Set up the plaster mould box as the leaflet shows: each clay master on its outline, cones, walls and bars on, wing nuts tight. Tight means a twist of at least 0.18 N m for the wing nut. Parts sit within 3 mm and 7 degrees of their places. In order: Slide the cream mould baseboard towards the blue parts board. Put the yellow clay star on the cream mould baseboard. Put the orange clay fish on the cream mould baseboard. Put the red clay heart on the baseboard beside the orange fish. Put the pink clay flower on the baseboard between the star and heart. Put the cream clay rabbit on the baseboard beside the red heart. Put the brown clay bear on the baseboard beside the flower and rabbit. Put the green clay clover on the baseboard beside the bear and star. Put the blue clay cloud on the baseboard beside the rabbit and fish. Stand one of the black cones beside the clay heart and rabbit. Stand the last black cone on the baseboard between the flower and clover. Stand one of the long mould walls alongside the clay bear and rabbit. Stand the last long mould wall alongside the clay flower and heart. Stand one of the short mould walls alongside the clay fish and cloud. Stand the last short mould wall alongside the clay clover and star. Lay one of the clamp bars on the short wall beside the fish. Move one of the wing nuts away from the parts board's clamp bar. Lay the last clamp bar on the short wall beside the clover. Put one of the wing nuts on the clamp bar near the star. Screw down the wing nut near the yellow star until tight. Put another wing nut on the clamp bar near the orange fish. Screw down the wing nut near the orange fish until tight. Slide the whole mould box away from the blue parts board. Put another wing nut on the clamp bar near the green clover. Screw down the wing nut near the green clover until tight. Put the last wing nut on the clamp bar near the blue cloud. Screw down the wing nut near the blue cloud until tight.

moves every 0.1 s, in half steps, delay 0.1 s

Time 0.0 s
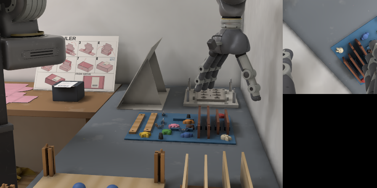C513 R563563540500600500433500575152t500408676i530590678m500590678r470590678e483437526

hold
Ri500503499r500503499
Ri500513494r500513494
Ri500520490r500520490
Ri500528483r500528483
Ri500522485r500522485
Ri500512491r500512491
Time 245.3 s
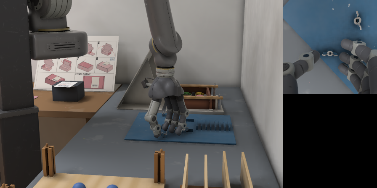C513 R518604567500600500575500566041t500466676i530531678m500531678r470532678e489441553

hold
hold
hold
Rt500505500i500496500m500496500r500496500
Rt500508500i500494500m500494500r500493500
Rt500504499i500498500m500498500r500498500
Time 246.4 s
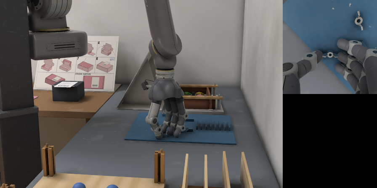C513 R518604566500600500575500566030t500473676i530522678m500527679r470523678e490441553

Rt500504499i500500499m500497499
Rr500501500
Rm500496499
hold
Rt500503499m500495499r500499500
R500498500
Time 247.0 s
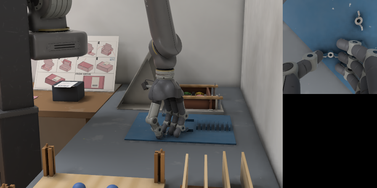C513 R518604566500600500575500566030t500474676i530522677m500527678r470524678e490441553

R501486503
R504472510500496500500
R517462536500484500500
R533460566500470500500
R546468591499460502500
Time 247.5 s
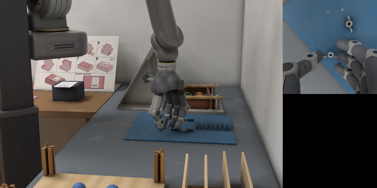C513 R522596574500600500566500575030t500474676i530522677m500527678r470523678e487436555

R553478605499454502500e527510529
R553482610501452503500
R553482610502452501500
R553480610503452499500
R553482610502452501500
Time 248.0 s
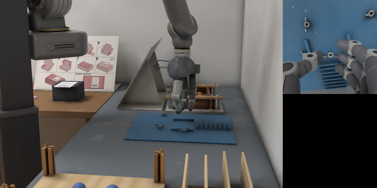C513 R537590605499600500526500597030t500474676i530522677m500527678r470523678e496441565

R554482608500452500500
R555482610501450498500e536534543
R553482610503450499500
R554482608502452501500
R555486610500452500500
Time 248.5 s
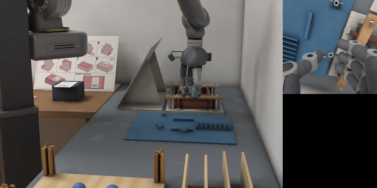C513 R552585635498600500479500598030t500474676i530522677m500527678r470523678e506450578

R554494612501450498500
R553496611503450499500
R553496610503452499500e530560572
R556496609503452499500e527564579
R554496608503450499500e519562588
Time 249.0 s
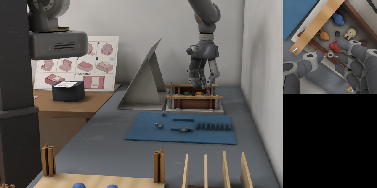C513 R567584666497600500436498577030t500474676i530522677m500527678r470523678e515466599

R549496604503454499500e510562589
R546498596501458498500e502566592
R544496582502462496500
R538496568502468496500
R533496560501474498500
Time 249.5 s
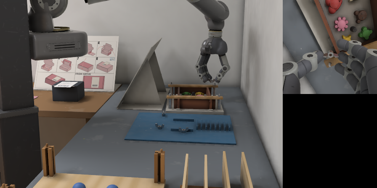C513 R578583689497600500413497549030t500474676i530522677m500527678r470523678e515480620

R525498550503478499500
R519500536501484498500
R514498519501492498500
R506498507501496498500
hold
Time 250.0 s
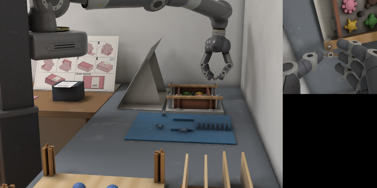C513 R583583699497600501406497535030t500474676i530522677m500527678r470523678e510495638

hold
R500504496501502498500
R498506490503502499500
R497504486
R498502490
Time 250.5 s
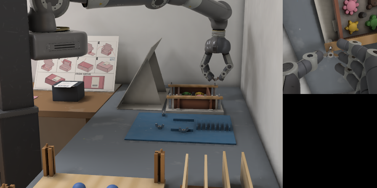C513 R583583697498600502407497535030t500474676i530522677m500527678r470523678e512491633

R497504497
R498506499
R501506498
R500506500
R499504502
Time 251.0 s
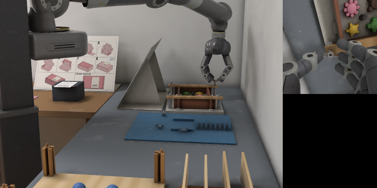C513 R583585697498600502407497535030t500474676i530522677m500527678r470523678e512492632

R500504500
R501506498
R500506500
hold
hold
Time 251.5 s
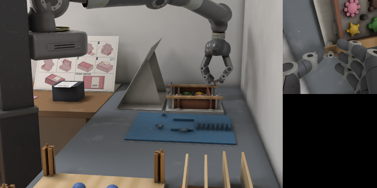C513 R583586697498600502407497535029t500474676i530522677m500527678r470523678e512492633

hold
hold
R500500500
R500502500
R501504498
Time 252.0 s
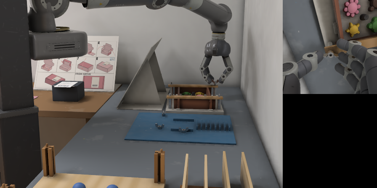C513 R583586697498600502407497535029t500474676i530522677m500527678r470523678e512493633

R501504498
hold
hold
Rt500502500m500495499
Rt500501500m500498500
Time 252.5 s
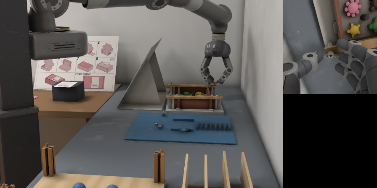C513 R583587697498600502407497535030t500474676i530522677m500527679r470523678e512493633

Rt500499500i500501500m500501500r500501500
Rt500498500i500503500m500502500r500503500
R500500500t500496500i500504500m500503500r500504500
Rt500496500i500504500m500503500r500504500
hold
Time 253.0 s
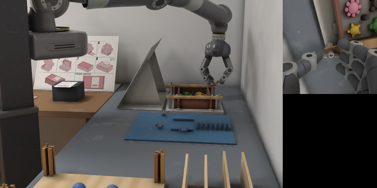C513 R583587697498600502407497535036t500471676i530526677m500531679r470526678e512493633

Rt500498500i500502500m500499499r500502500
Rm500498499
R497498501499500497500i500502501
R493498501496500494500r500501500
R488496488m500499500
R482496475
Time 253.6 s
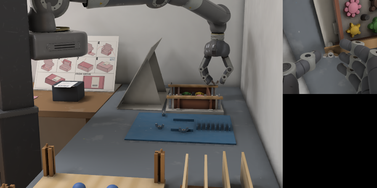C513 R582587697500600500406500535037t500469676i530528678m500530678r470529678e513489631

R470496479500502500500
R457498493
R459500511e503480484
R465500520499502502500
R475500528
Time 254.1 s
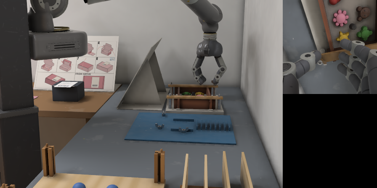C513 R573586695501600500407501536037t500469676i530529678m500529678r470529678e514481624

R483500534
R498500536500502500500
R510500537
R524500530
R533500519500500500500t500499500
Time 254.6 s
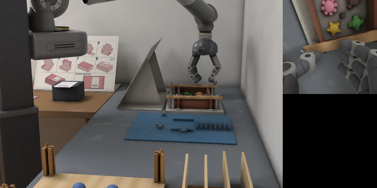C513 R571586703500600500408500538036t500470676i530529678m500529678r470529678e512484631

R538502499500502500500
R537502485t500497500
R527502472
R515502465501502498500
R501500461t500496501
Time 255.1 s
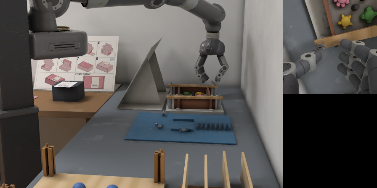C513 R580587702500600500408500539036t500470675i530529678m500529678r470529678e511490635

R485498463500502500500
R470500474
R462500488e509470465
R463500506499502502500
R468500519t500502500
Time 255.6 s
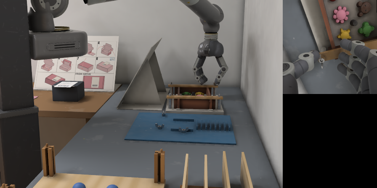C513 R575586695501600500408501540040t500465676i530529678m500529678r470529678e514482625

R476500531500502500500t500503499
R488500538t500504499
R505500539502502501500t500505499
R520500535t500505499
R532500522500500500500
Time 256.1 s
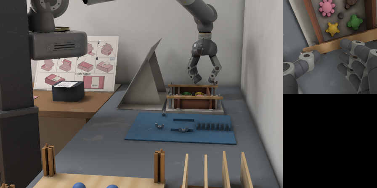C513 R571587703500600500410500543037t500469676i530529678m500529678r470529678e512486633

R540500508
R539502490
R532502477500502500500t500497501
R519500467
R506500461501502498500t500495501
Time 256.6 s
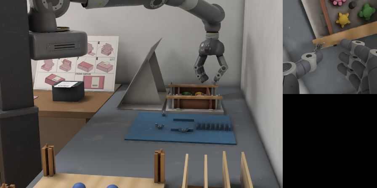C513 R580587703500600500410500543033t500473675i530529678m500529678r470529678e511492636

R490500463t500495501
R476500470500502500500t500495501
R465500485t500497501
R460500498499502502500
R463500515e499488491
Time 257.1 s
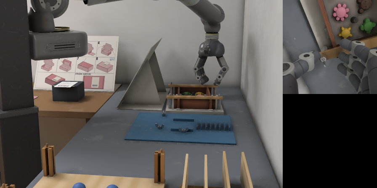C513 R576587695501600500410501544040t500466676i530529678m500529678r470529678e514483627

R473500528500502500500t500502500
R487502536t500504500
R499500539
R517500537502500501500t500505499
R531502528
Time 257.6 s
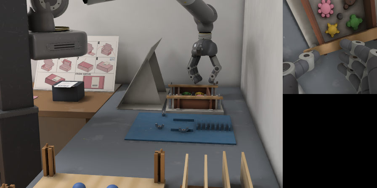C513 R571586703500600500411501546038t500468677i530529678m500529678r470529678e512485633

R538500512500502500500t500502499
R537500494
R533502479t500498500
R524502469
R511500463501502498500t500495501
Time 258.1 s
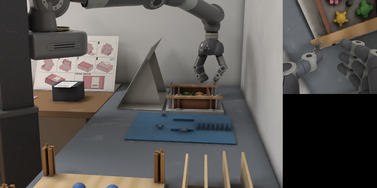C513 R580587703500600500412500547033t500473675i530529678m500529678r470529678e510493637

R495500461t500495501
R479500467500502500500t500495501
R467500480t500496501
R462500497499502502500
R463500510
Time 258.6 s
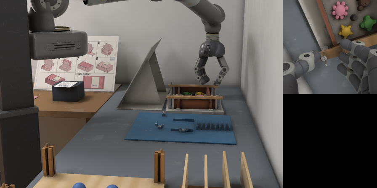C513 R576587696501600500413501548040t500466676i530529678m500529678r470529678e514483627

R470502524500502500500t500502500
R480502533500502500500t500503499
R495500537t500505499
R512500538
R528502531502500501500t500504499
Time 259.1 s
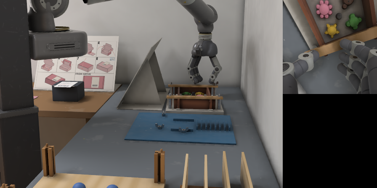C513 R571587703500600500414501550039t500467676i530529678m500529678r470529678e511485633

R536502517500502500500t500502500
R539502499
R537502485
R527502472501502498500
R515502465t500496501
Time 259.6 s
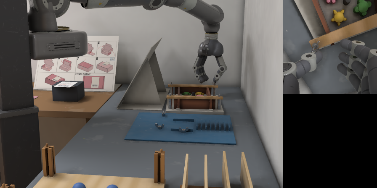C513 R580588704500600499414500551033t500473675i530529678m500529678r470529678e510493639

R501500461t500495501e520472452
R488498467500502500500e519468450
R495492481t500496501
R509486495
R508492501t500499500
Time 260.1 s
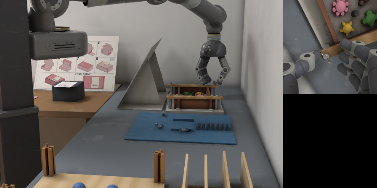C513 R580586697501600500415501552038t500468676i530529678m500529678r470529678e513488631

Rt500501500
hold
hold
R504496502500484500500t500505500i500496500m500496500r500496500
R507494503500470500500t500513500i500488500m500488500r500488500
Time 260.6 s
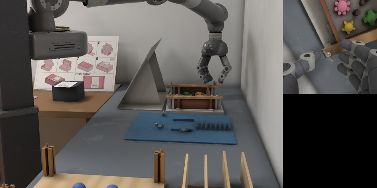C513 R581586697500600500414501551037t500468676i530529678m500529678r470529678e513489631

R506496502500478500500m500488500
R502498501t500506498i500497499m500497499r500498499
Rt500503500i500497500m500497500r500498500
Rt500506498i500497499m500497499r500497499
R500502500t500513495i500492498m500492498r500492498
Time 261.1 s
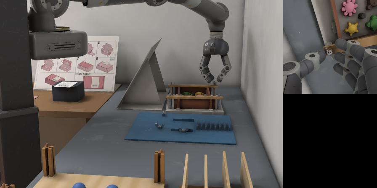C513 R582585697500600500408501539017t500479676i530519678m500519678r470520678e512490632

R500504500t500501500i500499500m500499500r500500501
R500508500t500505498i500497499m500497499r500498499
R500510500t500494502i500502501m500502501r500501501
R500510500t500496502i500502501
R500508500500508500500t500495502m500502501r500501501
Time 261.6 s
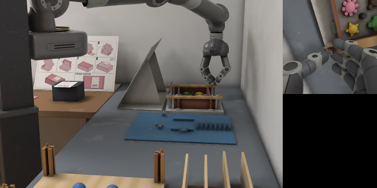C513 R582587697501600500408501539007t500485674i530515677m500515677r470516677e512491633

R499506502500544500500t500497502e494496515
R499502502500582500500e486482529
R500498500500600500500e481476533
R498500499500606500500e478478536
R501500498500608500500t500501500e475484537
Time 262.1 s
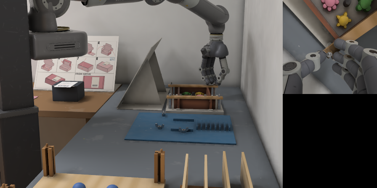C513 R582588697500600499449501586013t500480676i530517678m500517678r470517678e508487640

R500500500500608500500e475490539
R500498500500606500500e480496533
R500498500500602500500t500501499
R500500500500602500500t500502499
R500500500500602500500m500499500
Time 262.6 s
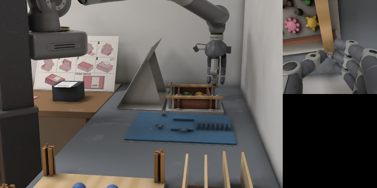C513 R583588697500600499547501588014t500480676i530517678m500517678r470517678e504487647

R500500500500602500500t500502499
R500500500501602498500
R500500500501602498500t500502499
R500498500500602500500
R500500500500588500500t500503499
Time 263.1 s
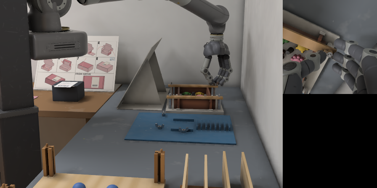C513 R583588697500600500598500519014t500480676i530517678m500517678r470517678e503486649

R500500500500564500500
R500498500500550500500
R501500498500544500500m500498500
R500500500500542500500
R500498500500544500500t500503499
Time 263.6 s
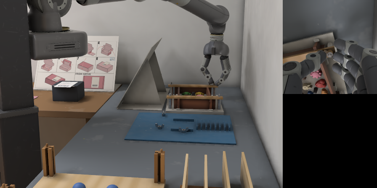C513 R582588697500600500590500457014t500480676i530517678m500518678r470517678e501487651

R500500500500544500500
R503500499501544498500m500497499
R503500499501534498500t500504499
R501498498500516500500
Rm500497499
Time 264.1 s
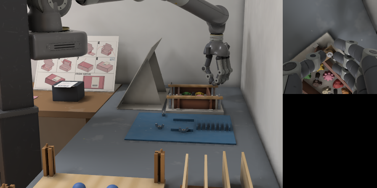C513 R582588697500600500567500426014t500480676i530517678m500518679r470517678e501486652

hold
hold
R503500499500514500500m500496498
R503502499500528500500t500505498
R503502499500532500500
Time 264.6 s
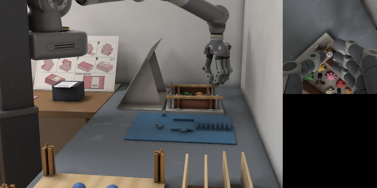C513 R582588697500600500559500419014t500480676i530517678m500517678r470517678e500487652

R503500499500530500500
R503500499500520500500t500506498
hold
Rm500495498
hold
R500500500500500500500
Rt500507498
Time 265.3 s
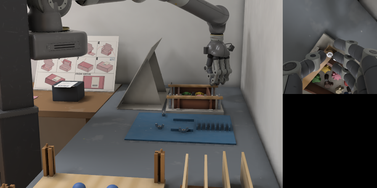C513 R582588697500600500547500412014t500480676i530517678m500518678r470517678e500487653

Rm500494499
hold
R500500500500500500500
Rm500493498
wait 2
R501500498500500500500i500501500m500493497
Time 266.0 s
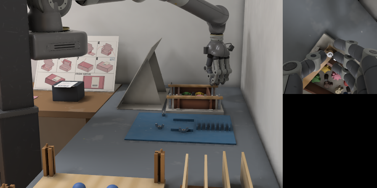C513 R582588697500600500548500412014t500481676i530517678m500518679r470517678e500487653

R501500498500490500500t500496498i500509500m500502498r500509500
R503500497500474500500t500491498i500512500m500507498r500512500
R503490497500452500500t500489498m500509498
R501480498501436498500t500490499m500509500
R494474493502448501500t500494501m500506501
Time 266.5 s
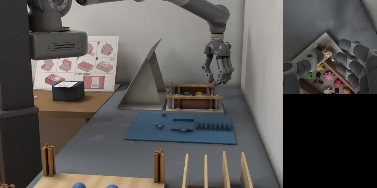C513 R583586697500600500575500434030t500472674i530528678m500526676r470528678e501484652

R487474484500468500500
R477482462500484500500
R465492444500494500500t500500501
R456498429500498500500m500500501
R449502420499498502500
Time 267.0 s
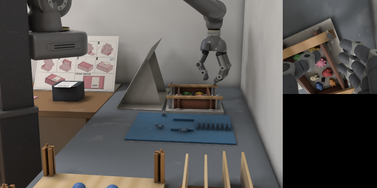C513 R575582685501600501585500448037t500469676i530529678m500529678r470529678e497464648

R443504409499498502500
R436506399499496502500
R432508393
R432508393499498502500
R432508393497496501500
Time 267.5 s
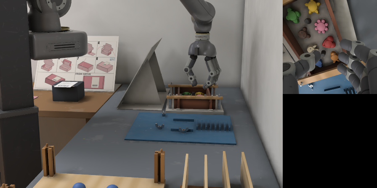C513 R560584660500600501587500450036t500469676i530529678m500528678r470529678e493447639

R431508390497496501500
R431508390499496502500
R432514393
R434520394499498502500
R436524395499496502500
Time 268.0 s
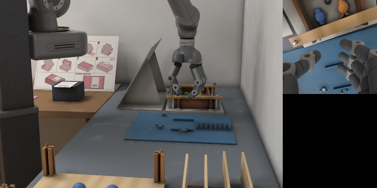C513 R539588627501600501588500453036t500469676i530529678m500528678r470529678e490433621

R435526396499496502500
R434526394
R435526396500496500500
R437524402
R445522414499498502500
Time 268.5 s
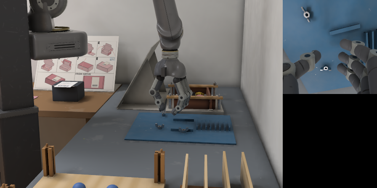C513 R521595598501600501590500457036t500469676i530529678m500528678r470529678e493431600

R461516438499498502500
R475510461
R488504482
hold
hold
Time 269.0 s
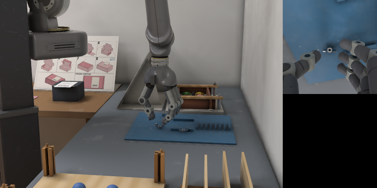C513 R515597588500600501590500457036t500469676i530529678m500528678r470529678e494432591

hold
hold
R499512497498498499500
R498526499498496499500
R500528500
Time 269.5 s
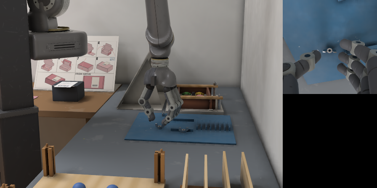C513 R515600588500600500591500459036t500469676i530529678m500528678r470529678e496434592

R500522500
R500512500
hold
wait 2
Rt500505500i500495500m500494500r500495500
hold
